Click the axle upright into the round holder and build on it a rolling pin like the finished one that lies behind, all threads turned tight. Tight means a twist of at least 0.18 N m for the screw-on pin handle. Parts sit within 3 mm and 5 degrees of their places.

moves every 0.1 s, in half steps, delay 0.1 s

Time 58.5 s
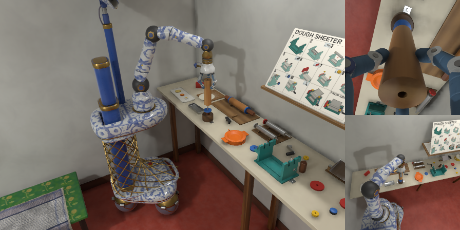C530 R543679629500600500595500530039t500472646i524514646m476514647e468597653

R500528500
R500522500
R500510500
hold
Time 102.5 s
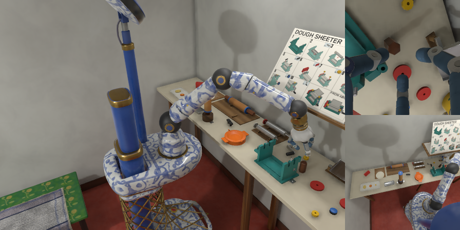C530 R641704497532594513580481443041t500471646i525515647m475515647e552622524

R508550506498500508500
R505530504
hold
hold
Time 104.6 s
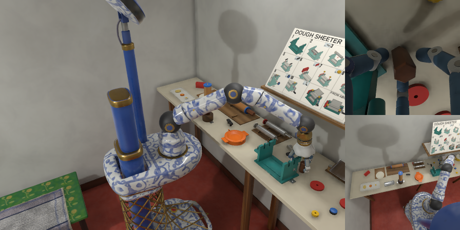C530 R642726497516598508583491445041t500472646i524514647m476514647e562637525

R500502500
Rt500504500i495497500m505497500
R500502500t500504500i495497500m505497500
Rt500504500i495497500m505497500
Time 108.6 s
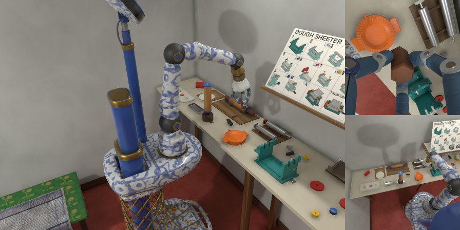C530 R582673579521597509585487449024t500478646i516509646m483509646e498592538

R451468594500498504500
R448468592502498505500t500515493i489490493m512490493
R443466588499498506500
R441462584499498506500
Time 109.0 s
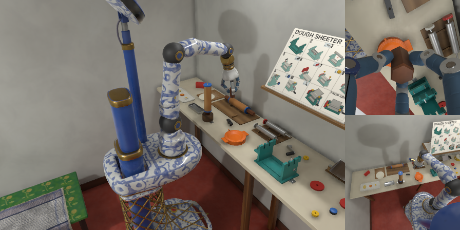C530 R572667596518598509586489450024t500478646i516509646m483509646e497592541

R437460583499498506500
R434458579500498504500
R433458576500498504500
R433458574499496506500
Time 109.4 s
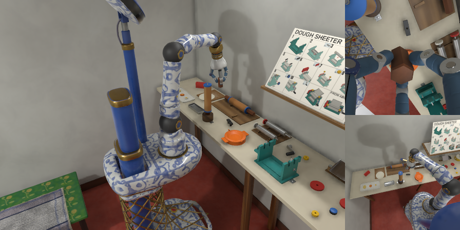C530 R555656616514599508587492451024t500478646i516509646m483509646e497592545

R436460571499496506500
R448466561500498504500i490489494
R460476545500500504500
R480488523
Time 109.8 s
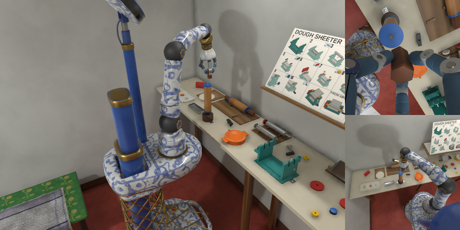C530 R545650628511599507588494452022t500480645i517506646m483508646e498594552

R495496506i488493494
hold
hold
R501528503498500504500
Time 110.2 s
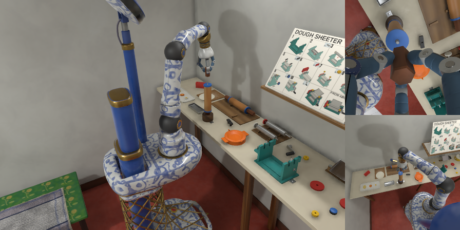C530 R544650628510599508588495452022t500480645i516507646m483508646e498594552

R500554504495500506500
R500552504
R501536503498500504500
R500526500
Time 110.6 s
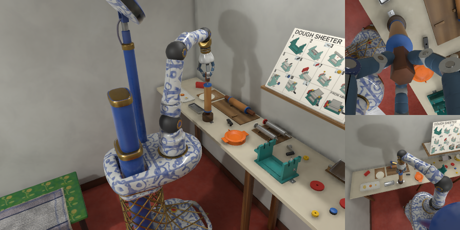C530 R544660629507600505588496452022t500480645i516507646m483508646e500595555

R502520501i488494494m514491493
R500512500
hold
hold
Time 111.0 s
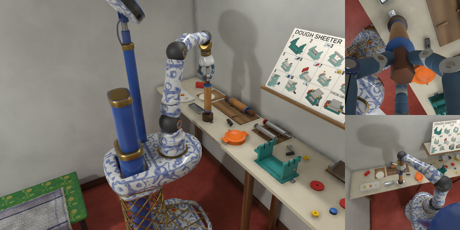C530 R544663629506600505588497452022t500480645i516507646m483508646e500595555

R500500500500516500500
R500500500500532500500
R500502500500538500500i487495494m514492493
R500502500500538500500
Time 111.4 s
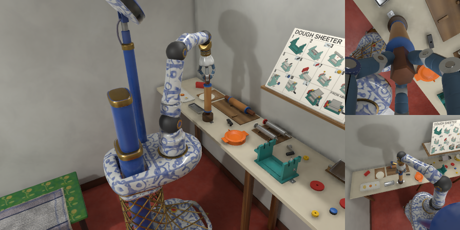C530 R544663629507600503575497434022t500480645i516507646m483508646e500595556

R500500500500538500500
R500500500500538500500
R500502500500540500500
R500502500500540500500
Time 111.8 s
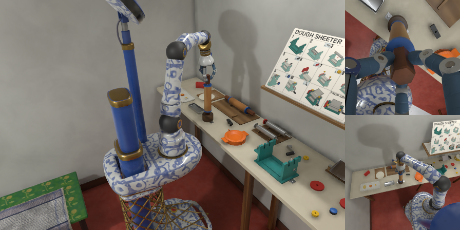C530 R544663629508600501555496417022t500480645i516507646m483508646e500595557

R500500500500538500500
R500500500500534500500
R500502500500522500500
Ri487496495m514492493
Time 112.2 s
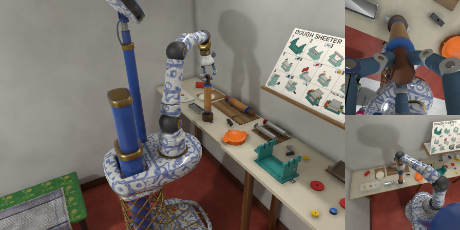C530 R544663629508600499534496406022t500480645i516507646m483508646e500596558

hold
hold
R501500498t500506497i493498497m507496497
R501498498t500499500i500499500m500499500
R501490498t500499500i501500500m499500500
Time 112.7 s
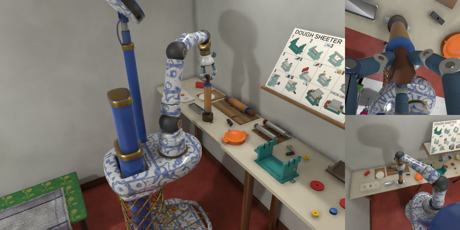C530 R544662629508600499534496406022t500480645i516508646m482508646e500596558

R500484500500496500500t500499500i501501500m499501500
R500488500501490503500t500499500i501501500m499501500
R500498500500484504500t500498500i502502500m498501500
R500502500500478504500t500491500i509506500m492505500
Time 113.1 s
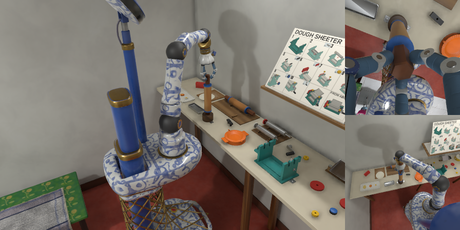C530 R544660629507600499538497408027t500478646i518509646m481509646e500596558

R500502500499474506500t500491501m492506500
R502504501499472506500t500494501i507505500
R502504501499472506500
R500502500500478504500
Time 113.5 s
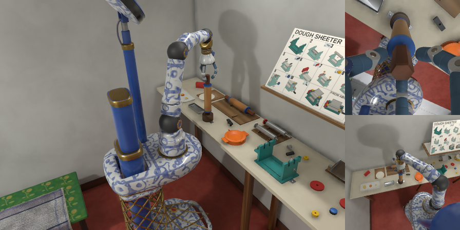C530 R544661629503600500556498417045t500469647i526514646m473515646e502596559

R500500500500484504500
Ri500501500
hold
R500500500
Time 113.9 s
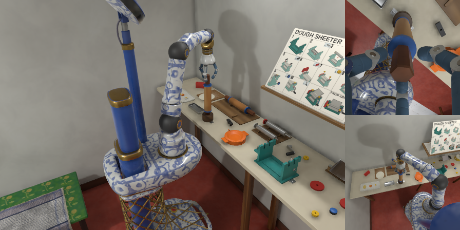C530 R544661629500600500564500423046t500469647i527516646m473515646e503597559

hold
Rt500503500i498499500m502499500
R500500500500496500500t500505500i496498500m504498500
R500500500500490500500t500505500
R500500500500482500500t500501500i499499500m501500500
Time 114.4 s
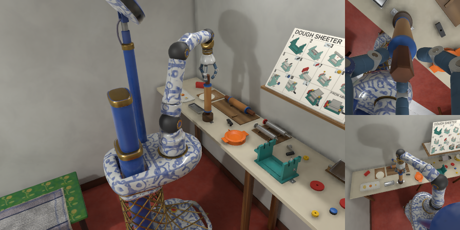C530 R544662629500600500568500426038t500474647i524514646m476514646e503597559

R500500500500470500500t500506498i493496498m507496498
R500500500500440500500t500501500i499499500m502499500
R500500500500410500500t500504499i495497499m505497499
R501500498501396498500t500498501i501501501m499501501
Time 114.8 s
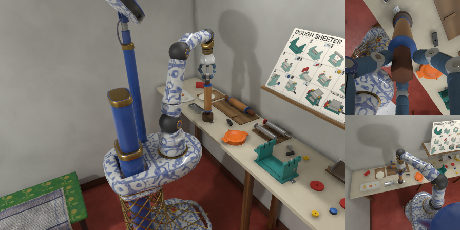C530 R544662630500600500592500461032t500476646i521512646m479512646e504597559

R501500498501394498500
R498500499500392500500i502501501
R500500500500392500500
R500500500500392500500
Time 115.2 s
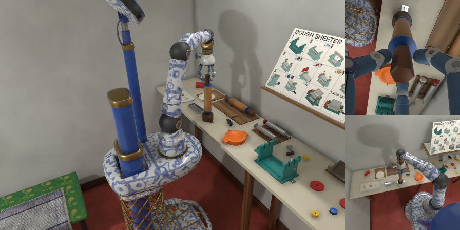C530 R544662629500600500587500549034t500475647i522513647m478513646e505596558

R500500500500392500500
R500500500498394499500
R500500500498394499500
R500500500500392500500
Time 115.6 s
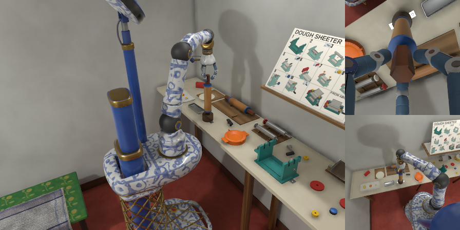C530 R544662630500600500525500597034t500475647i522513647m478513646e506597557

R501500498500392500500
R500500500500392500500
R500500500500392500500
R500500500501394498500e498500499
